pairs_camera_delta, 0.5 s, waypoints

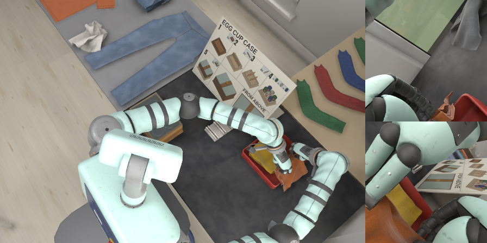R 427 128 1178, 10 33 94, -60 -73 32, 0, tips 14 36 102, 18 48 104, 3 48 104. L 361 172 1156, 14 38 91, -62 -69 38, 2, tips 13 -34 103, 18 -49 105, 4 -49 104. Base. Camera 1228, 0 -43 -90

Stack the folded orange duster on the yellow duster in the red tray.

R: position x=-28 y=-23 z=+38 rotation rx=+0.1 ry=+0.0 rz=+0.0 thumb thumb_x=+1 thumb_y=+11 thumb_z=-4 index index_x=-1 index_y=-8 index_z=-3 middle middle_x=+0 middle_y=-2 middle_z=-1 | L: position x=-28 y=-24 z=+38 rotation rx=+0.0 ry=-0.1 rz=+0.1 grip=-2 thumb thumb_x=+2 thumb_y=-12 thumb_z=-5 index index_x=-1 index_y=+8 index_z=-3 middle middle_x=+0 middle_y=+3 middle_z=-1 | base forward=+0 left=+0 turn_left=+0.0
